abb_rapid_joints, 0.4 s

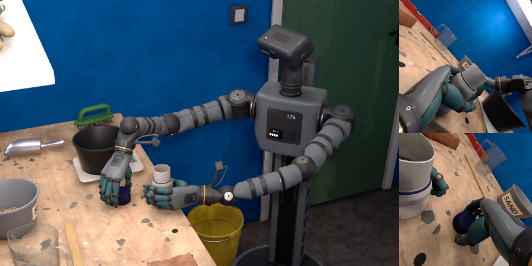R joints 71 51 -37 64 60 -79 0, 578 -393 896, 0 0 -100, 100 0 0, 66, tips 15 6 125, 21 87 126, 4 87 125, -12 87 121, -27 89 109. L joints 77 -10 -94 44 49 18 118, 543 -285 950, -20 -98 2, -98 19 -11, 67, tips 15 -7 125, 21 -89 126, 4 -90 126, -12 -89 122, -27 -90 109. Torso joints 595. Camera 1789 399 1868, -81 -35 -47, -39 92 0
T_ROB_R: MoveAbsJ [70.7,51.0,-37.4,63.6,60.1,-78.6,-0.2], vmax, fine, tool0;
T_ROB_R: g_MoveTo 66.3;
T_ROB_R: Set_thumb [15.3,5.8,124.7];
T_ROB_R: Set_index [20.6,87.5,125.5];
T_ROB_R: Set_middle [4.3,86.7,125.2];
T_ROB_R: Set_ring [-12.3,87.1,121.4];
T_ROB_R: Set_little [-27.4,89.1,108.8];
T_ROB_L: MoveAbsJ [76.7,-9.6,-94.1,43.7,49.4,18.3,117.9], vmax, fine, tool0;
T_ROB_L: g_MoveTo 67.2;
T_ROB_L: Set_thumb [14.9,-7.0,125.1];
T_ROB_L: Set_index [20.8,-88.8,125.9];
T_ROB_L: Set_middle [4.1,-89.6,125.6];
T_ROB_L: Set_ring [-12.4,-89.2,121.8];
T_ROB_L: Set_little [-27.4,-90.2,108.7];
Set_torso [594.8];

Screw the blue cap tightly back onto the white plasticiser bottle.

T_ROB_R: MoveAbsJ [70.7,51.1,-37.4,63.6,60.1,-78.6,-0.2], vmax, fine, tool0;
T_ROB_R: g_MoveTo 57.3;
T_ROB_R: Set_thumb [15.4,7.5,124.9];
T_ROB_R: Set_index [20.6,85.8,125.6];
T_ROB_R: Set_middle [4.3,86.5,125.3];
T_ROB_R: Set_ring [-12.4,86.9,121.4];
T_ROB_R: Set_little [-27.5,89.1,108.8];
T_ROB_L: MoveAbsJ [76.6,-11.7,-94.4,41.2,49.3,18.6,118.3], vmax, fine, tool0;
T_ROB_L: g_MoveTo 15.8;
T_ROB_L: Set_thumb [18.0,-50.7,114.8];
T_ROB_L: Set_index [20.7,-64.6,123.6];
T_ROB_L: Set_middle [4.1,-74.7,123.6];
T_ROB_L: Set_ring [-12.5,-88.2,121.8];
T_ROB_L: Set_little [-27.5,-88.5,109.8];
